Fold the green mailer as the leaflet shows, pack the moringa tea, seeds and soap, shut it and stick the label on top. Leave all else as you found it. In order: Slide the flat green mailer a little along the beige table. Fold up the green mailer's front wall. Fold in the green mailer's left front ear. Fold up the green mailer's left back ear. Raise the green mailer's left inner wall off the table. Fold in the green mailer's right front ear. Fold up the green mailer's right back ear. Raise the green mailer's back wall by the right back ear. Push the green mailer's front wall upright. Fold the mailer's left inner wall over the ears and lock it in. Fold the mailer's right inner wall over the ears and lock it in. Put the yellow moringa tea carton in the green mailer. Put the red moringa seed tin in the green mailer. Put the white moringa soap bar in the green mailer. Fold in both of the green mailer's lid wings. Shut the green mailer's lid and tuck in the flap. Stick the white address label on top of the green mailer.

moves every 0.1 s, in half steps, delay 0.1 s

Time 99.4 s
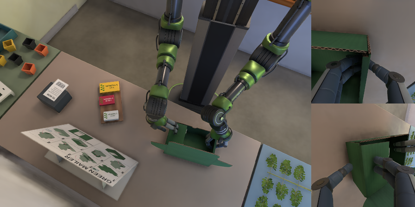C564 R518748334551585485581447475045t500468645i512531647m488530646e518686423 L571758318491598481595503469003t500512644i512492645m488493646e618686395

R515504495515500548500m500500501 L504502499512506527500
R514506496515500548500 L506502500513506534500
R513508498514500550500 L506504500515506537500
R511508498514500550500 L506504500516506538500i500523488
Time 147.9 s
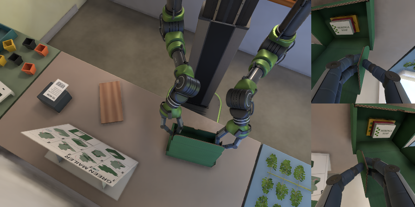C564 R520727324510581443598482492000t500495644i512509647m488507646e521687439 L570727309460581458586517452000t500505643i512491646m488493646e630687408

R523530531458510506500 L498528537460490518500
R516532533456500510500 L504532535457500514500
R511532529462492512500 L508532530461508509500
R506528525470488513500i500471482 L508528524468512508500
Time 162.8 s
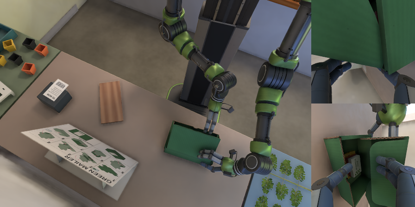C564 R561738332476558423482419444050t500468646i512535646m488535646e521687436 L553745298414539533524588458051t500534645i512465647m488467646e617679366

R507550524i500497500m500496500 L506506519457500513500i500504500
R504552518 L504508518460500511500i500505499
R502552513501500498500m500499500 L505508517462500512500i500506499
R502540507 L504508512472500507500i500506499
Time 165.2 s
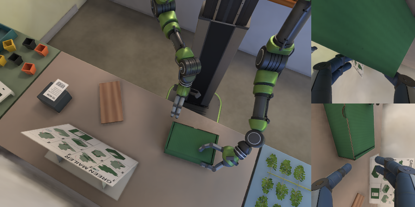C564 R523738351471555422481417448050t500466646i512534647m488534647e511681467 L554746301405532506508541409047t500534645i512474646m488467646e623686391

R363498473492506506500 L524442493517494493500i500494501
R363500473492506504500 L540458499530490487500i500494501
R363500475492506504500 L552472501538486484500
R361498479492506506500 L556476498540484482500i500498500
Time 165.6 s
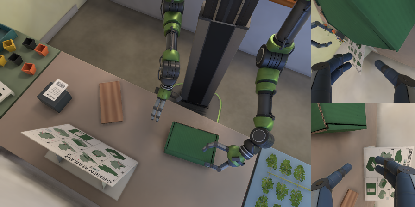C564 R500738347468551420481414452050t500466646i512533647m488534647e523681468 L558737300407536506513550414049t500534645i512469647m488467646e624686393

R361500491492506506500 L556478498540484482500
R361498509492504504500 L556478496542484483500
R363500528492504504500 L556480498542484483500
R366498544492506504500 L556480498542486483500
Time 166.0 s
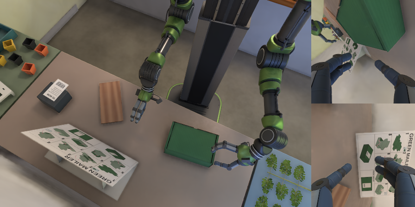C564 R477738345465547419482412457050t500466646i512533647m488534647e532683460 L567733299410543507526566430050t500534645i512467647m488467646e625686393

R370500556494506504500 L554480498540486482500
R373498561494506504500 L554482496541486480500
R376500564494506504500 L554484496541486480500
R376498564492506504500 L555484494540486482500
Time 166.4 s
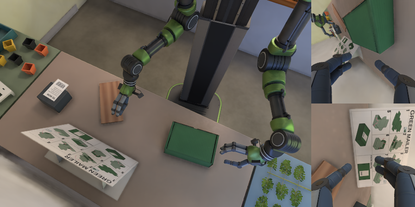C564 R455738354462543418482410461050t500466646i512533647m488534647e536684451 L576731299414550510539577450050t500534645i512467647m488467646e625686389

R375500566492506504500 L555484494542486483500
R375498566492506504500 L555484494542486483500
R375500566494506504500 L554486496542486483500
R377500571494506504500 L548488496535488485500
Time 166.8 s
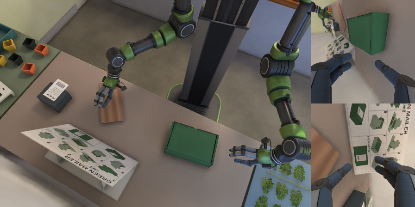C564 R434738365459539417483408465050t500466646i512533647m488534647e532686442 L586729298418555516550582473050t500534645i512467647m488467646e625684381

R382498577494506504500 L530492498523492489500
R389498588494506504500 L515496501
R398498598494506504500
R408500605492506504500 L501498503
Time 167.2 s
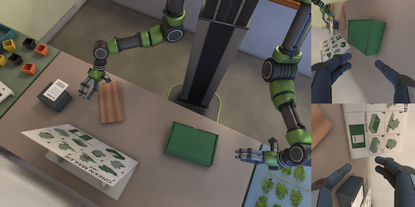C564 R414738377456534417484406469050t500466646i512533647m488534647e521687436 L591728297421558520556582487050t500534645i512467647m488467646e626683375

R416498613492506504500
R421498616492506504500
R424498620495506502500
R426500620495506502500
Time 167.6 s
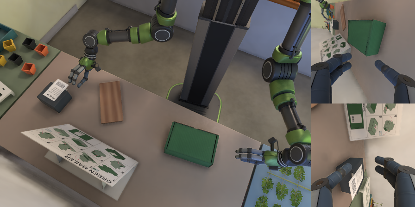C564 R400738396453530417485405474050t500466646i512533647m488534647e509686436 L590727297421558520556582487050t500534645i512467647m488467646e626683375

R426498620495504502500
R436498603495504502500
R460498566
hold
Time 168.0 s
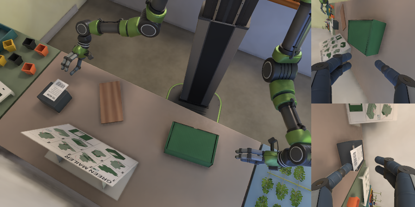C564 R388738414451526417486404478050t500466646i512533647m488534647e496683441 L590727297421558520556582486050t500534645i512467647m488467646e626683375

hold
hold
hold
R501498503
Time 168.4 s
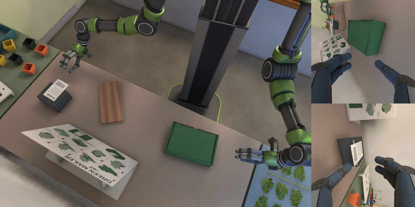C564 R386738416450526417486403478050t500466646i512533647m488534647e493682442 L590728297421558520556582486050t500534645i512467647m488467646e626683375

hold
hold
L503498503
hold
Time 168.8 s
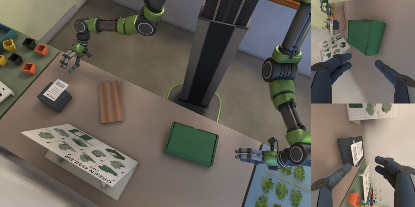C564 R386738416450526417486404478050t500466646i512533647m488534647e493682442 L590727297421558520556582486050t500534645i512467647m488467646e626683375

hold
hold
R496518492t500505500i500495500m500494500
R493540485
R487556476t500505500i500495500m500494500
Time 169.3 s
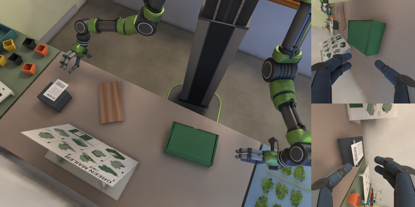C564 R386739416450526417486403478045t500469646i512531647m488531647e493682442 L591727297421558520556582486050t500534645i512467647m488467646e626683375

R486558474t500505500i500495500m500494500
R480548466t500505500i500495500m500494500
R477536458t500505500i500495500m500494500
R471520450t500505500i500495500m500494500
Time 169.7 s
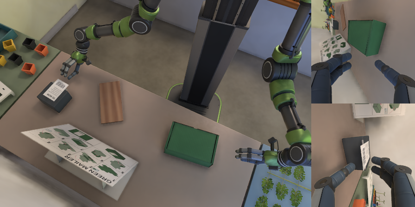C564 R383748411450526417486403478033t500475646i512525647m488524647e486680442 L590727297421558520556582486050t500534645i512467647m488467646e626683375

R469508449t500505500i500495500m500494500
R479502463t500505500i500495500m500494499
Rt500505500i500495500m500494499
R498498493t500505500i500495500m500494500
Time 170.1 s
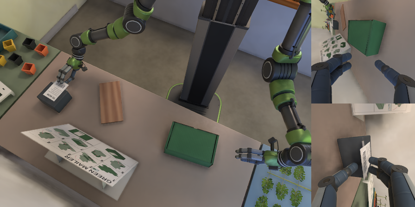C564 R378751403450526417486403478021t500481646i512520647m488517647e479677440 L590727297421558520556582486050t500534645i512467647m488467646e626683375

Rt500505500i500495500m500495500
Rt500505500i500495500m500495500
Rt500505500i500495500m500495500
Rt500505500i500495500m500495500
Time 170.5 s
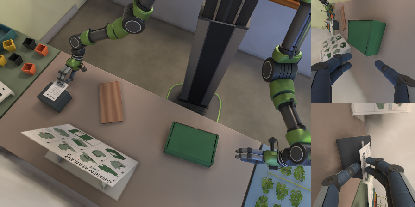C564 R378751403450526417486404478009t500487646i512514647m488511647e478677439 L591727297421558520556582486050t500534645i512467647m488467646e626683375

Rt500505500i500495500m500495500
Rt500505500i500495500m500495500
Rt500504500i500494500m500500499
Rt500502499i500499499m500497499
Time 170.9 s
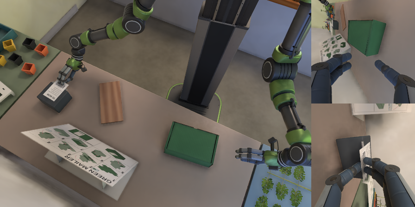C564 R378751403450526417486404478000t500491646i512508647m488508648e478677439 L591727297421558520556582486050t500534645i512467647m488467646e626683375

Rt500504498i500498499m500495498
Ri500498498
Rt500503498
hold
R503496503
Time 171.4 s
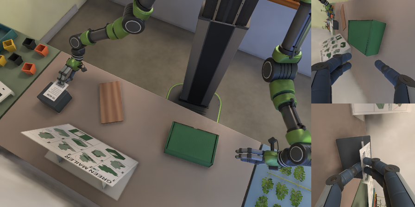C564 R378751402450526417486403478000t500492646i512508646m488508647e478677439 L591727297421558520556582486050t500534645i512467647m488467646e626683375

R503486503m500496499
R503474503i500499500
R503452503
R504432506
